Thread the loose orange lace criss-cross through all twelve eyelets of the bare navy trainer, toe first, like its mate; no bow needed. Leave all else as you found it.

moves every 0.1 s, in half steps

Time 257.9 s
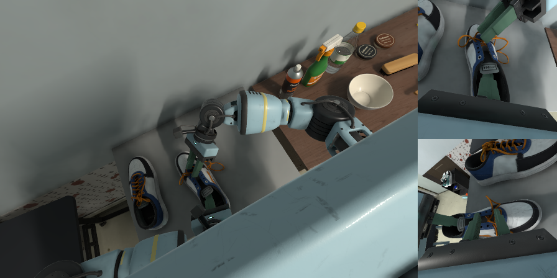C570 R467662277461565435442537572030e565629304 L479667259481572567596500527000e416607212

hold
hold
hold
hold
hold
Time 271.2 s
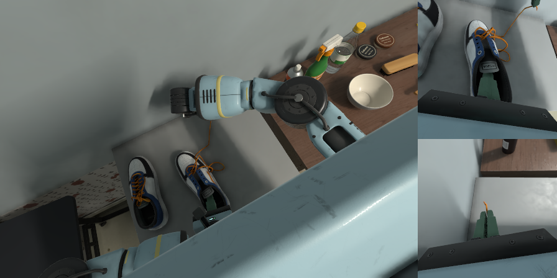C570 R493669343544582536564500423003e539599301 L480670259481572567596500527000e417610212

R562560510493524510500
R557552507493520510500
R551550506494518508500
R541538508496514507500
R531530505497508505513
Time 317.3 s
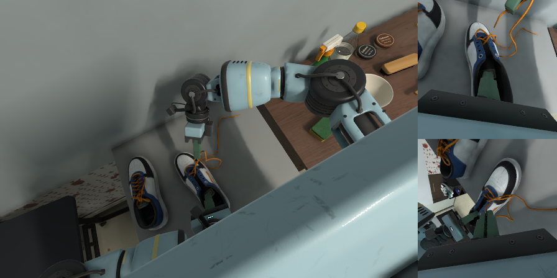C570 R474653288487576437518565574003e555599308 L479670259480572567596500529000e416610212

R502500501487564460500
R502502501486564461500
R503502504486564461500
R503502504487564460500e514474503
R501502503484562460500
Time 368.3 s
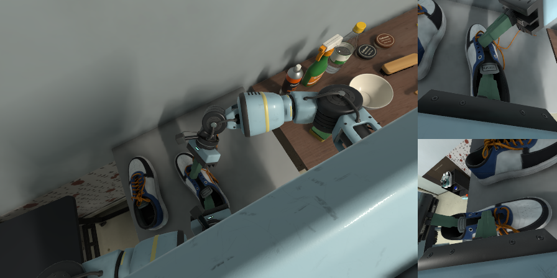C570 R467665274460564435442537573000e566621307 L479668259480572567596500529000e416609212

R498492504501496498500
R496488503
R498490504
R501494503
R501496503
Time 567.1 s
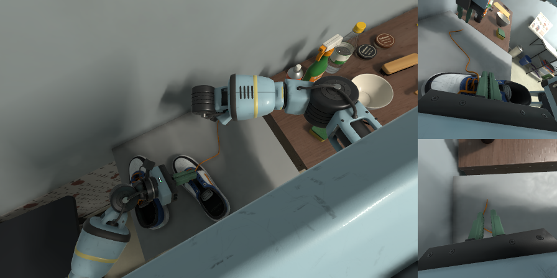C570 R501670333535591524557500418016e558613308 L470661276580550534553469421002e405629184

R490542520501538503500
R489550517501536503500
R490550515499534502500
R494532508499522502500
hold
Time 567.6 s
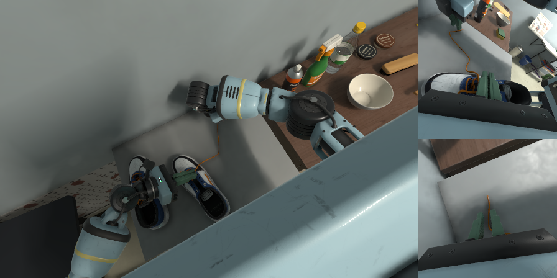C570 R499681337539592511529499404016e549619303 L470662276580550534553469421002e405629184

R500500500
hold
hold
R504502500504500493500
R509504500505502487500
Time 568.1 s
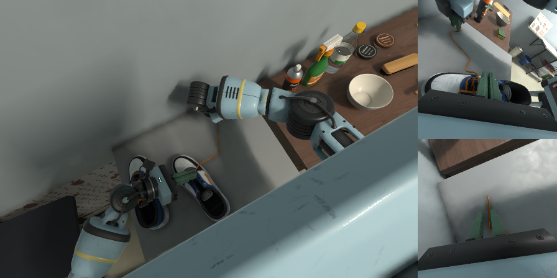C570 R499681337539591512529500404016e548619303 L470661276580550534553469421002e405629184

R510506498505502482500
R512506499506504480500
R509508500505504482500
R506508501506502485500
R504508500504502488500
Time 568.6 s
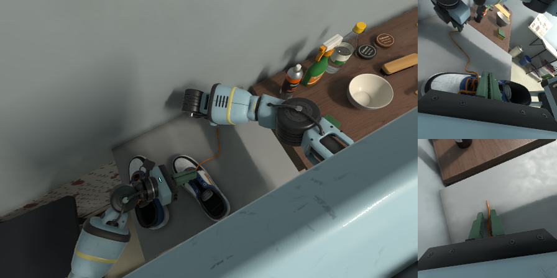C570 R502683337554583515527500404016e541620299 L470662276580550534553469421002e405629184

R503508499
R500510500
R500510500
R500510500
R500510500
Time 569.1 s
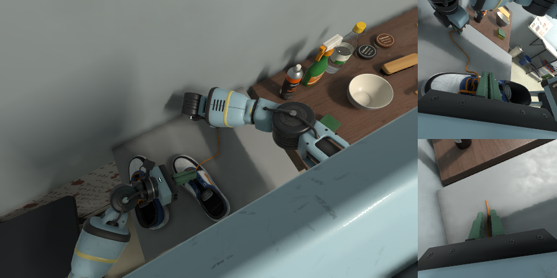C570 R502685337556581515526500403016e539621297 L470661276580550534553469421002e405629184

R500500500
hold
hold
hold
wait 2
R500500500500500500490
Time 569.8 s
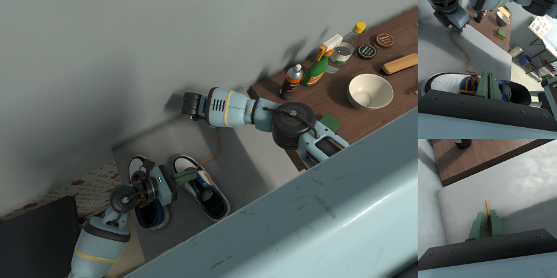C570 R502685337556581515526500403016e539621297 L470661276580550534553469421002e405629184

hold
hold
hold
hold
hold
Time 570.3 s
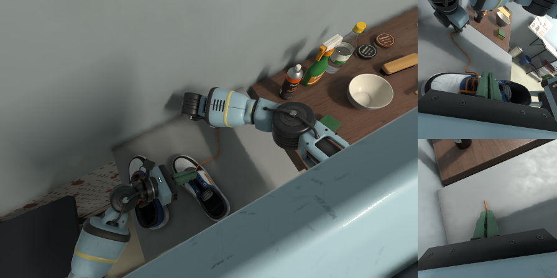C570 R502685337556581515526500403003e539621297 L470661276580550534553469421002e405629184

hold
hold
R501476498499492502500
R503454495498486504500
R504446493500482504500
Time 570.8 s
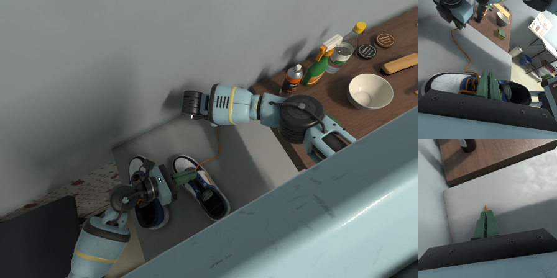C570 R502679336554582519533500405003e543619300 L470661276580550534553469421002e405629184

R505454491498478504500
R504460493496470503500
R505466496496466503500e538462522
R508470497497462501500e539460520
R511470497497462501500
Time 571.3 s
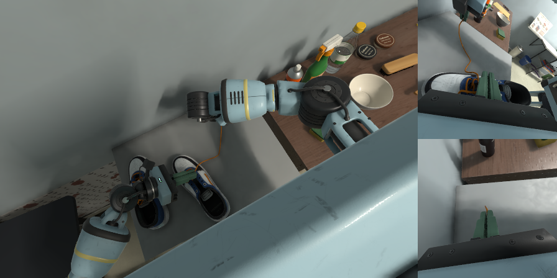C570 R504669335544584532560499420003e554611307 L470661276580550534553469421002e405629184

R512474495496462503500
R511474497496462503500
R513476497497462501500
R513478497497462501500
R513480497498462504500
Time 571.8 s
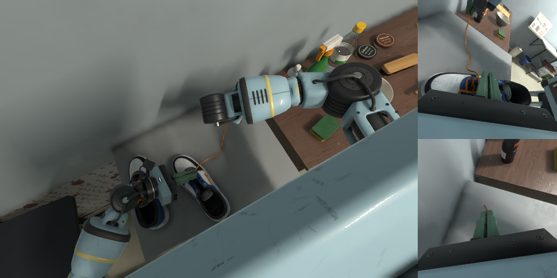C570 R507663334528586543584499446003e567605310 L470661276580550534553469421002e405629184

R511480497498462504500
R511482497497462501500
R508480497497462501500
R508482497500462500500
R508484497500462500500
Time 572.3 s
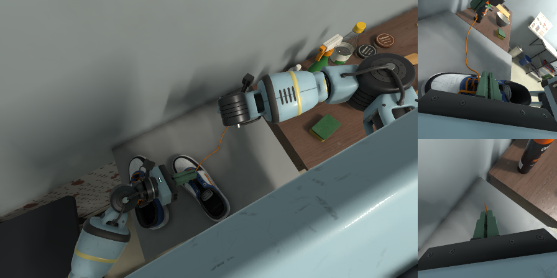C570 R510658333511586549598500479003e579602311 L470661276580550534553469421002e405629184

R508484497500462500500
R506482496502462501500
R506484496502462501500
R508486497502462501500
R508486497502462501500
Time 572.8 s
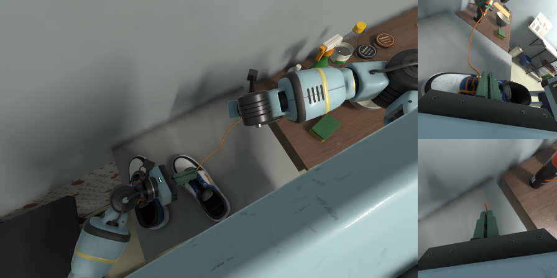C570 R512653332492586551599501514003e592600311 L470661276580550534553469421002e405629184

R507486495500462500500
R507486495500462500500
R506488496502462501500
R505488496502460501500
R505490496502462501500
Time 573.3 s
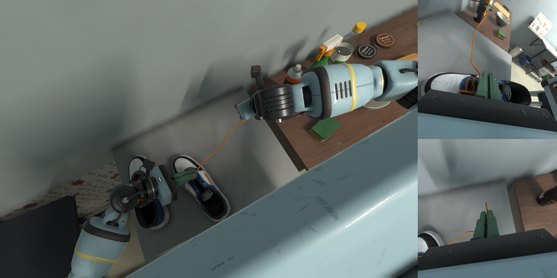C570 R513650331476585547589501545003e604599308 L470661276580550534553469421002e405629184

R505490496502462501500
R506492496502462501500 L500500500502498501500
R506492496501462503500 L504496506505492507500
R507492495503462504500 L506490510511484513500
R505490494503460504500 L509486514517478515500
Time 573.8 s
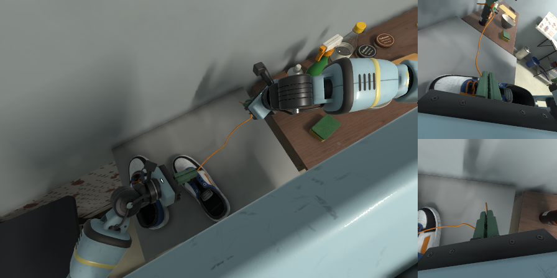C570 R515648330458583536565501576003e614599304 L471660278573552543561477424002e403628182

R505492494501460503500 L509488514517478515500
R506492496501462503500e530492486 L508486515516478517500
R506494496503462504500 L506486514514478516500
R505494494503462504500 L506486514513478514500
R504496493501462503500 L506484519510478512500
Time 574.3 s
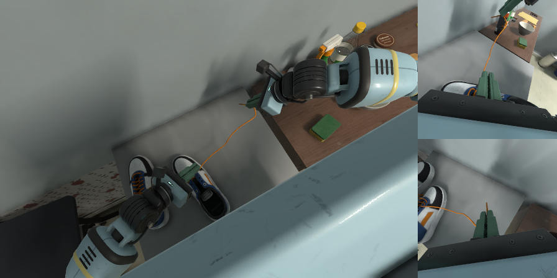C570 R516646328445582519534501594003e621598300 L473656282555554564577497436002e400620182

R503498490502462501500 L506488523505474507500
R503500490503462499500 L501488530498470504500
R505506487502462496500 L497488537496468503500
R504512484501462494500 L494486542496468503500
R506518480500462491500 L494488546495468502500
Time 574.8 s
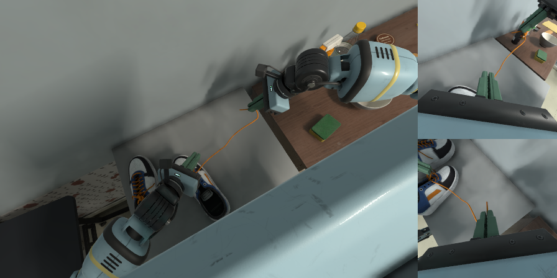C570 R517647325444583502503499600003e622599300 L473653290536556575590500457002e405625189

R508524480501462489500 L492488550496468500500
R508528480501462489500 L490486549497468501500
R508530480500464491500 L491488545496470503500e529498544
R505520487500478496500 L494492529497482501500
R503508495501492498500 L499496511
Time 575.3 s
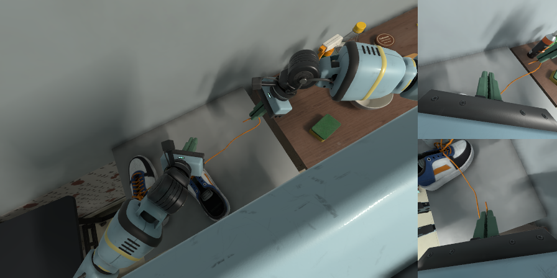C570 R519653320452587486472500596003e619600302 L471650302515559579598500481002e412626200

hold
hold
hold
hold
R499498502
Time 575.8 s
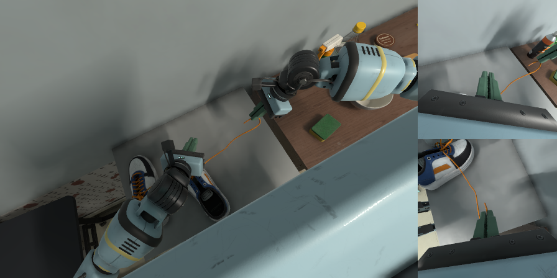C570 R519653320452587486472499596003e619600302 L471650302516559579598500481002e412626200

L502502501
hold
hold
L500500500
hold
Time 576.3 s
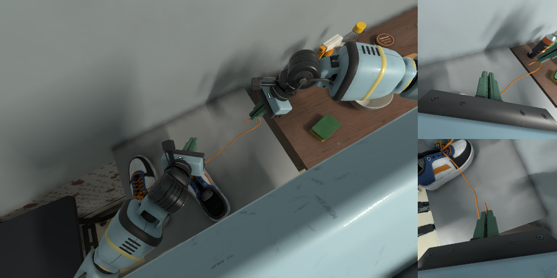C570 R519653320452587487472499596003e618600302 L471650302516559579598500481002e412627200

hold
R505516491500484496500 L496492525500496500500
R507528481501470494500 L491484552500490500500
R506524485500478496500 L489478569500488500500
L487476574500488500500
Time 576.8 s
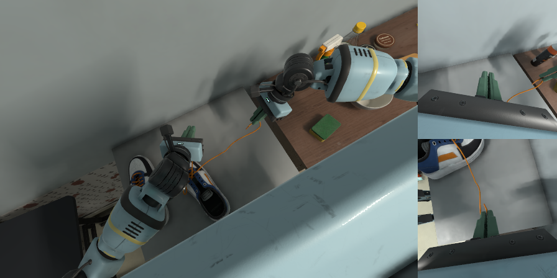C570 R520657317457588480459500591003e617601303 L469647313511559580599500487002e416625206

L484474575500490500500
L484474575500490500500
L485480569500488500500
L487482561500488500500e534474538
L489486544500488500500
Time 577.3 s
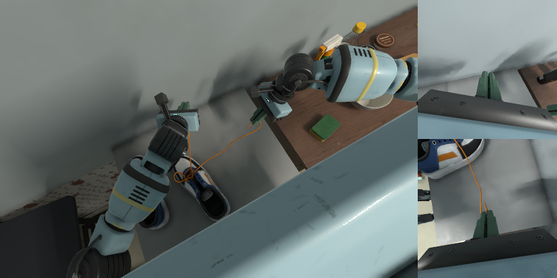C570 R520657317457588480459500591003e617601303 L465641330503559581600500496002e426619219

L491492527500490500500
L491514509496492500500
L489536495491494500500
L484566483488496501500
L480590478488498501500
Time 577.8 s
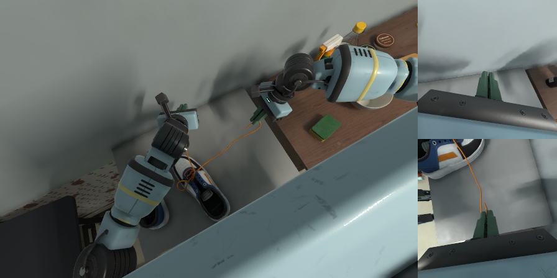C570 R520657317457588480459500591003e617601303 L462650331497564577600500503002e429620220

L480604478489498499500
L483606480488496498500
L490600488482496500500
L497590496478498500500
R502500501 L500578504476498499500
